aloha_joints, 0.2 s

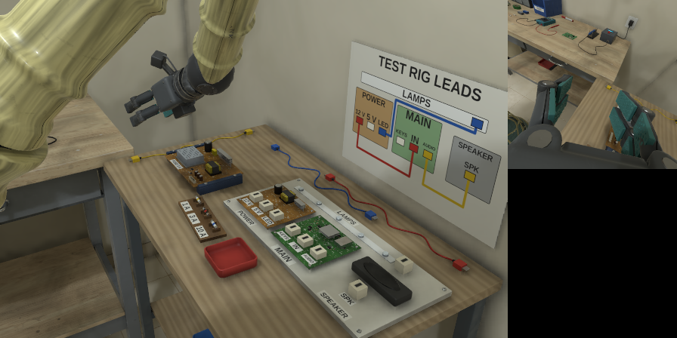R joints 151 37 10 126 52 -26 53, 647 -140 249, 29 79 -54, 93 -37 -5, 72. Torso joints 670. Base. Camera -208 -727 645, 82 33 -47, 37 -93 -1
[2.639, 0.648, 0.171, 2.196, 0.905, -0.448, 0.924, 0.64, 0.670, 0.000, 0.000, 0.000]

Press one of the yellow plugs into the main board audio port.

[2.670, 0.500, 0.207, 2.225, 0.921, -0.189, 1.097, 0.51, 0.670, 0.000, 0.000, 0.000]
